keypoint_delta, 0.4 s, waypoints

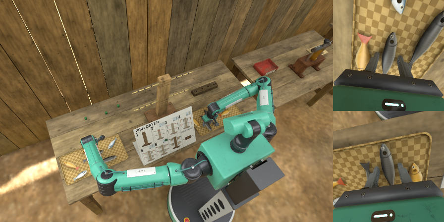R 424 1463 851, 0 100 0, -88 0 -47, 48. L -376 1463 573, -1 100 0, 57 0 -82, 48. Base. Camera 1481, 6 84 54, 100 -8 0

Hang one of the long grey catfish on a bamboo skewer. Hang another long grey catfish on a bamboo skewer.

R501500500480501490519501511 L501500500486500519512500483 B500500500
